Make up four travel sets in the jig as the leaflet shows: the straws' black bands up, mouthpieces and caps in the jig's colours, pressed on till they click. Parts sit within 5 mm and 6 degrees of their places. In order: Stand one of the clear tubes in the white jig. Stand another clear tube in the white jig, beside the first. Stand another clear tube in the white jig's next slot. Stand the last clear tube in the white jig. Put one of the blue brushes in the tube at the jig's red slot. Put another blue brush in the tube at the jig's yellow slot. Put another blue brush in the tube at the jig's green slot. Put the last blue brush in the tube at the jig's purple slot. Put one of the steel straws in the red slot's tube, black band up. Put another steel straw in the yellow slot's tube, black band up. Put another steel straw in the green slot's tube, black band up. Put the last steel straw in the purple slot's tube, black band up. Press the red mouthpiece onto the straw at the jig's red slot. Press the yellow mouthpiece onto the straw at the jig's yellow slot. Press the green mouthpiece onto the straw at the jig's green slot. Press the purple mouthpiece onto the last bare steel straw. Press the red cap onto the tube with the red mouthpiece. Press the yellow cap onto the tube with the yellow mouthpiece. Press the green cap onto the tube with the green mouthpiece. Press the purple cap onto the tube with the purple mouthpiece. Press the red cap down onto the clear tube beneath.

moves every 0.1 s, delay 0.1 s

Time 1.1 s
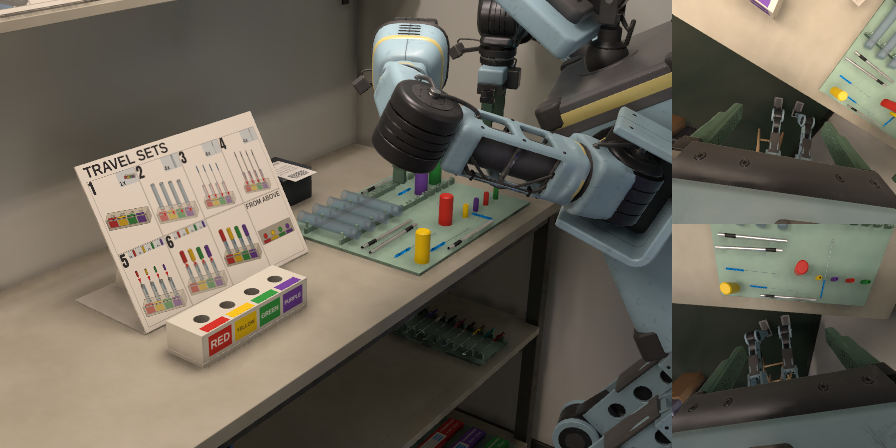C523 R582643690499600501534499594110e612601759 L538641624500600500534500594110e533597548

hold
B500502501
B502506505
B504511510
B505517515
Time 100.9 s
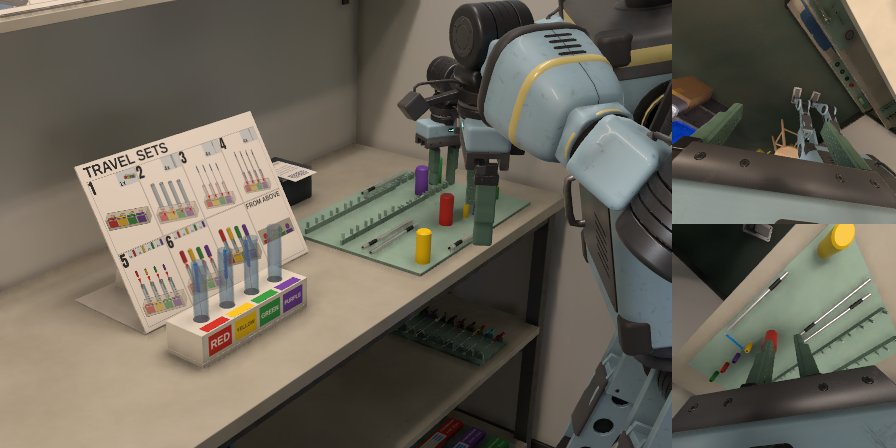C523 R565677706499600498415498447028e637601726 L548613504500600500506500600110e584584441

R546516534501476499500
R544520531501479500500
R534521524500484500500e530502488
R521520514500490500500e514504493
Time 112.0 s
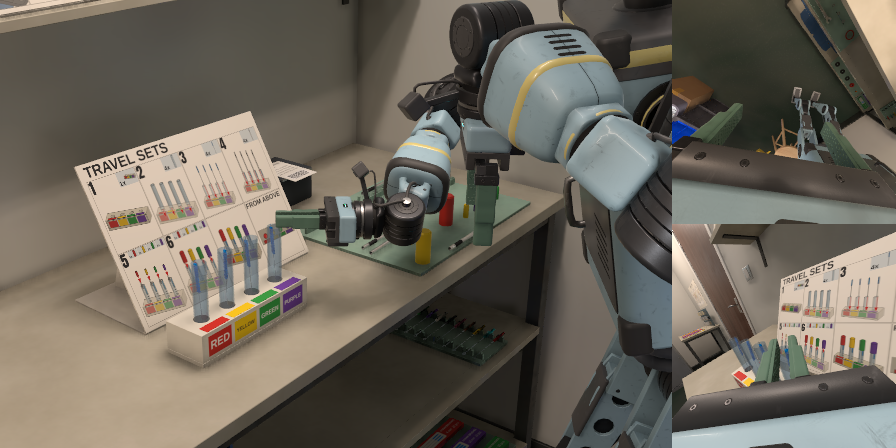C523 R480661622400497492492506600013e564632690 L548613504500600500506500600110e584585441

hold
R503494505500500499500
R507489513501500496500
R516492527505500491500e514478530
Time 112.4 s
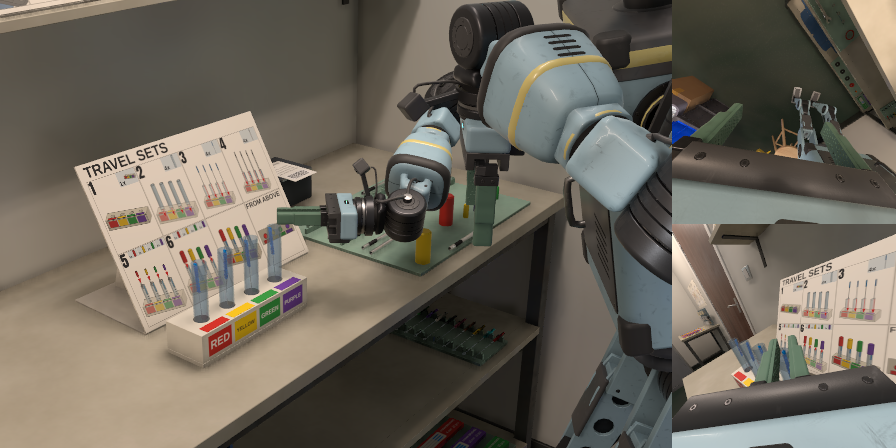C523 R482658625400500493493506600013e565629694 L548613504500600500506500600110e584585441

R527500539509499486500e523470540
R535507544512498481500e531466543
R539511545515497477517e536464540
R542513542517495474500e538463535
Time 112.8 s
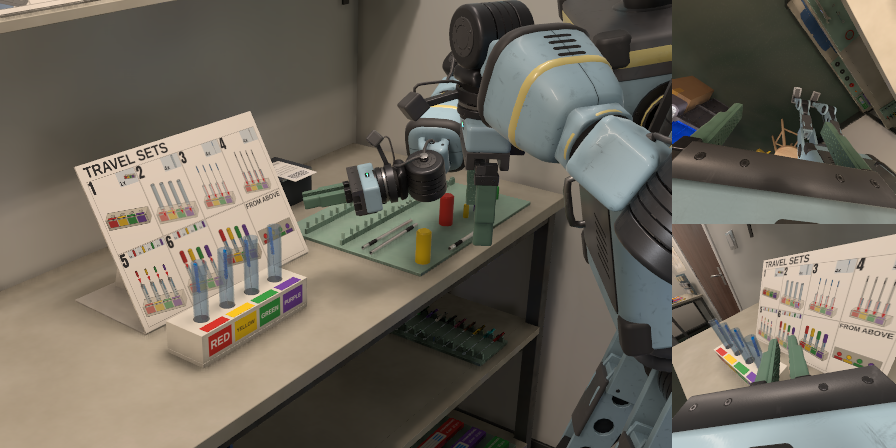C523 R496661643404528493490490599018e578615712 L548613504500600500506500600110e584585441

R544515539517493473500e539464529
R545517536516492472500
R546516534515491472500
R547517531514489472500
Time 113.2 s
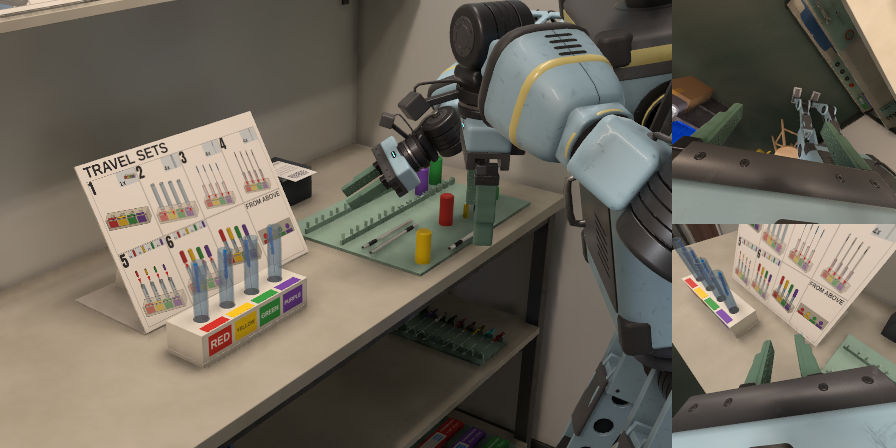C523 R516667659425566494471474592030e595601723 L548613504500600500506500600110e584584441

R548517530513487472500
R550517529511486472500
R553517528510486472500
R556519528508485472500
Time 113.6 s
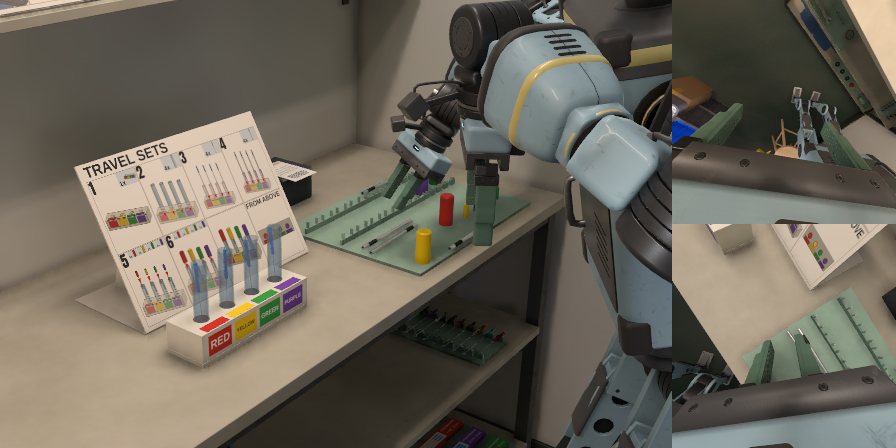C523 R538675672458591496443477579030e611597726 L548613504500600500506500600110e584584441

R557520527506485473500
R554521525505486477500
R549522522504489481500
R537520516502493486500
